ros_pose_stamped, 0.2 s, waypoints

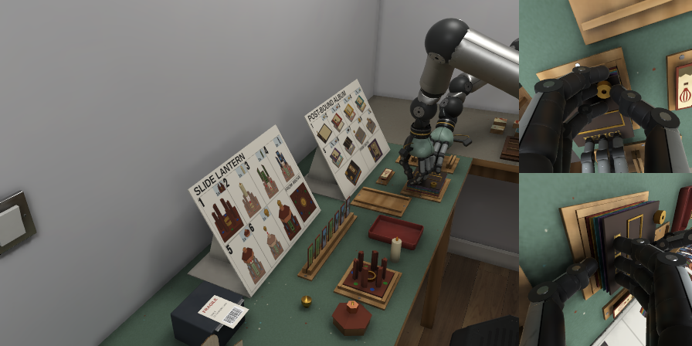R 434 -112 37, 4 71 -70, 3 70 71, 17, tips 0 -18 145, 23 17 147, 0 17 147, -23 17 147. L 469 -2 54, 0 0 -100, 92 -39 0, 12, tips 0 14 144, 23 -6 144, 0 -16 147, -23 -3 144. Base. Camera 237 1345 785, 45 -75 -47, -87 -49 -5
right_pose: {position: {x: 0.4344, y: -0.1124, z: 0.0371}, orientation: {x: 0.019, y: 0.923, z: 0.385, w: 0.012}}
right_gripper: {position: 0.0174}
right_thumb: {thumb_x: 0.0000, thumb_y: -0.0180, thumb_z: 0.1449}
right_index: {index_x: 0.0230, index_y: 0.0173, index_z: 0.1469}
right_middle: {middle_x: 0.0000, middle_y: 0.0171, middle_z: 0.1468}
right_ring: {ring_x: -0.0230, ring_y: 0.0170, ring_z: 0.1467}
left_pose: {position: {x: 0.4695, y: -0.0022, z: 0.0537}, orientation: {x: 0.834, y: 0.551, z: 0.001, w: 0.001}}
left_gripper: {position: 0.0120}
left_thumb: {thumb_x: 0.0000, thumb_y: 0.0139, thumb_z: 0.1441}
left_index: {index_x: 0.0230, index_y: -0.0055, index_z: 0.1438}
left_middle: {middle_x: 0.0000, middle_y: -0.0158, middle_z: 0.1472}
left_ring: {ring_x: -0.0230, ring_y: -0.0026, ring_z: 0.1435}
base: {forward: 0.0000, left: 0.0000, turn_left: 0.000}

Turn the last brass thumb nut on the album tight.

right_pose: {position: {x: 0.4335, y: -0.1127, z: 0.0332}, orientation: {x: 0.020, y: 0.925, z: 0.380, w: 0.011}}
right_gripper: {position: 0.0152}
right_thumb: {thumb_x: 0.0000, thumb_y: -0.0184, thumb_z: 0.1450}
right_index: {index_x: 0.0230, index_y: 0.0133, index_z: 0.1449}
right_middle: {middle_x: 0.0000, middle_y: 0.0144, middle_z: 0.1457}
right_ring: {ring_x: -0.0230, ring_y: 0.0157, ring_z: 0.1460}
left_pose: {position: {x: 0.4681, y: -0.0005, z: 0.0520}, orientation: {x: 0.943, y: 0.333, z: -0.002, w: -0.003}}
left_gripper: {position: 0.0000}
left_thumb: {thumb_x: 0.0000, thumb_y: 0.0012, thumb_z: 0.1387}
left_index: {index_x: 0.0230, index_y: -0.0060, index_z: 0.1440}
left_middle: {middle_x: 0.0000, middle_y: -0.0009, middle_z: 0.1422}
left_ring: {ring_x: -0.0230, ring_y: -0.0030, ring_z: 0.1437}
base: {forward: -0.0001, left: 0.0000, turn_left: 0.000}
